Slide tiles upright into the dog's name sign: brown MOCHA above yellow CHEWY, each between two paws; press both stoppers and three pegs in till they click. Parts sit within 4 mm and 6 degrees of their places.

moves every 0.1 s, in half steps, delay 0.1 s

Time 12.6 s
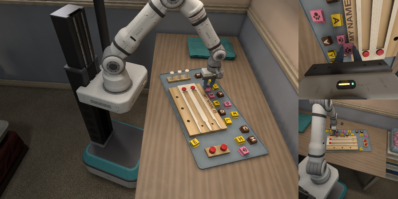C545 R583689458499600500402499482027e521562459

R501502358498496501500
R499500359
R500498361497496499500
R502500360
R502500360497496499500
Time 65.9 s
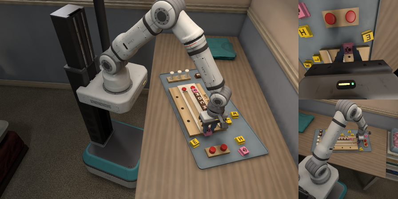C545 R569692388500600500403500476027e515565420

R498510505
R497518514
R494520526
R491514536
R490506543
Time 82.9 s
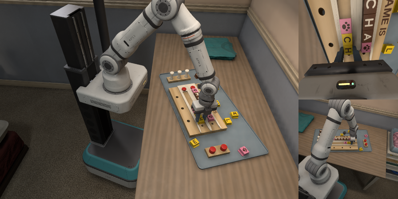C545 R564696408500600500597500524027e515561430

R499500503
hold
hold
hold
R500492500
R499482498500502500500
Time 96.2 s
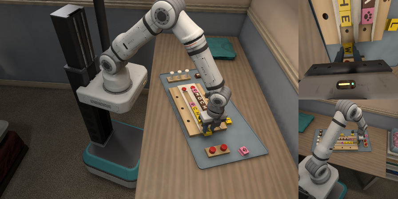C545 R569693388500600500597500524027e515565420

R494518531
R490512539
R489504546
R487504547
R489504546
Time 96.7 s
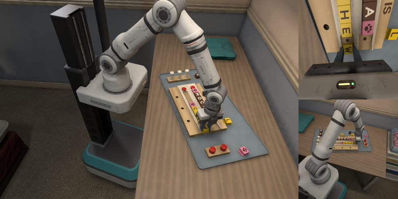C545 R567696396499600500597500524027e516564423

R489502546
R488502544
R490502539
R493500525
R497500514500500500512
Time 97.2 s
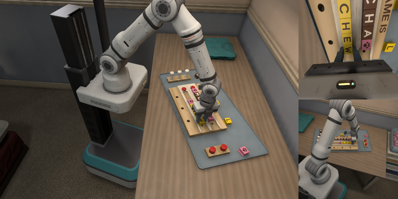C545 R564696407499600501597501524027e515562429

R499500507
hold
hold
hold
hold
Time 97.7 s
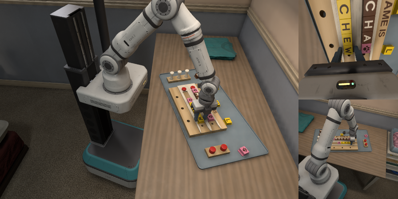C545 R564696409499600501597501524039e515561430

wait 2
R500492500
R502482504
R510472518
R519468535
R534478564
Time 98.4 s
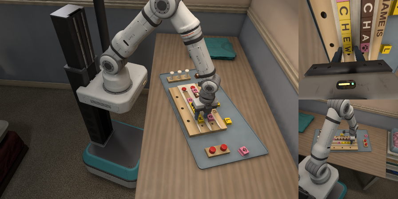C545 R564693410499600501597501524039e514560431

R545490585500498500500
R554498603
R559500610
R559500614
R561500613502498499500
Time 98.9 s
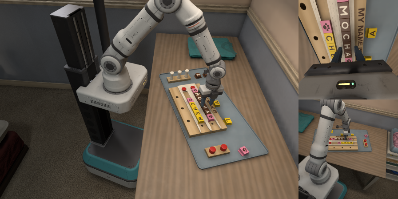C545 R576690431499600500597501524039e518560443

R561500613
R559500614
R558502612
R557504608
R551514596501498502500
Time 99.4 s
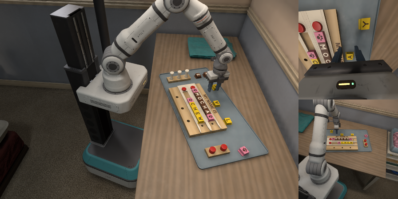C545 R591690460499600500597501525039e526566458

R542520578
R527522549
R514514527
R504508509
R502502504
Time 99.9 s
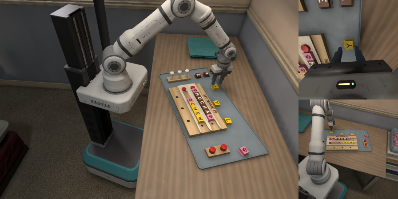C545 R600694476498600500597502526039e533574467

hold
hold
R500504500
R500512500499500498500
R502524499
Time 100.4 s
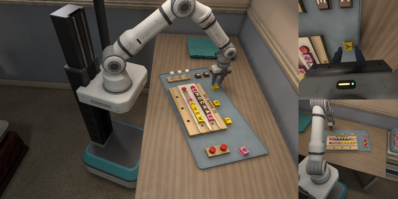C545 R601695477499600500597501526039e533574467

R499532498
R499530498
R500520500500500500480
R500508500
R500504500
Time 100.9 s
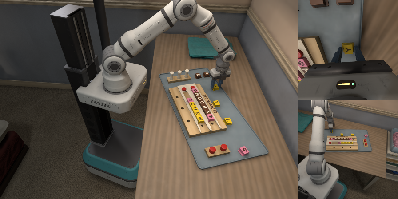C545 R601701477499600500597501526039e535578467

hold
hold
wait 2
R498490496500504500500
R495478489500512500500
R489452470500532500500
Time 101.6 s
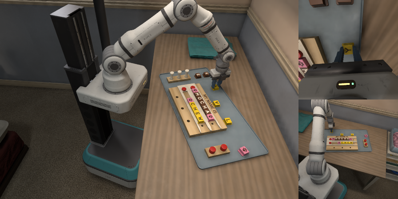C545 R601701476499600500597501525027e535578467

R481436449500552500500
R474438428500572500500
R469458416500584500500
R468480409500592500500
R467494407498594501500
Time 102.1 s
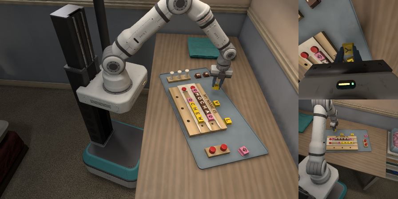C545 R596689463500600500597500477027e527568459

R467500407498596501500
R467500407500596500500
R467498406500594500500
R467498406500594500500
R467500407500594500500
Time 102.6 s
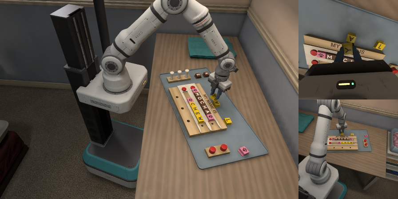C545 R587688440500600500549500413027e523563448

R467500407500596500500
R467498407500594500500
R467498407498594501500
R466500408498594501500
R466500408500596500500
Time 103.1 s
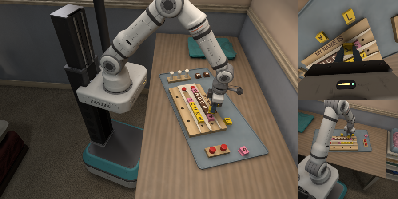C545 R579688416500600500468500405027e518562436

R467502407500594500500
R469504411500592500500
R471514421500580500500
R477520436499566498500
R485520459497542499500
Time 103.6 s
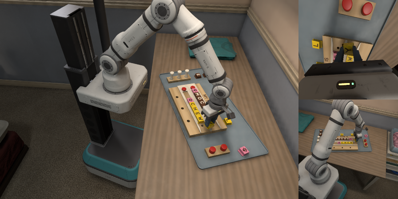C545 R571689394499600500410499457027e515563424

R493516479498524501500
R497508493
hold
hold
hold
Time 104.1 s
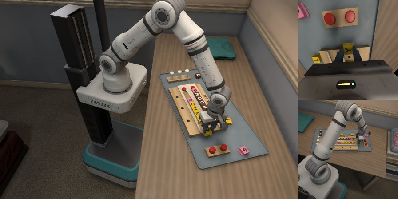C545 R569693388499600499403499477027e515565420

hold
R500502500
R499506503
R498512510
R495518519
R494516531
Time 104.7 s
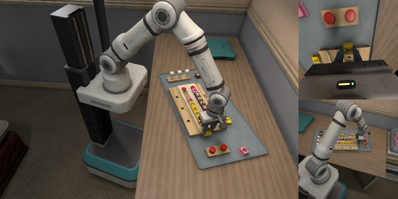C545 R569694389499600499403499477027e516565421

R491512541
R489504546
R487502547502500499500
R489502546
R488502544
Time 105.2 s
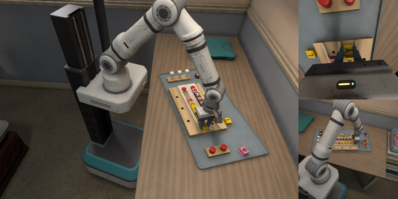C545 R567696398500600499403499476027e516564425

R490502543
R490500539
R494500526
R497500514500500500512
R499500507
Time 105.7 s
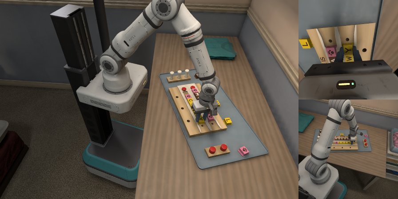C545 R564696408500600500403500476027e515561430

hold
hold
hold
hold
R500490500
R503480497
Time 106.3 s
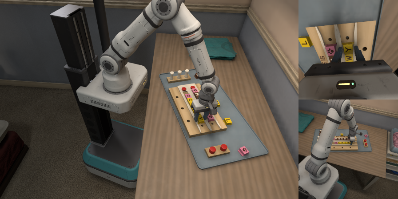C545 R564696409499600500403499476039e515561430

R515464485500498500500
R534458468500496500500
R563468443500494500500
R584486421500490500500
R601498405500488500500
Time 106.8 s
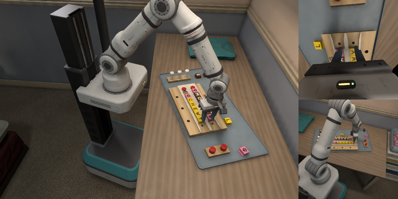C545 R573688401500600500404499473039e514561429

R608500400500488500500
R609502399500488500500
R606508401500488500500
R593520411500490500500
R576530429499492498500
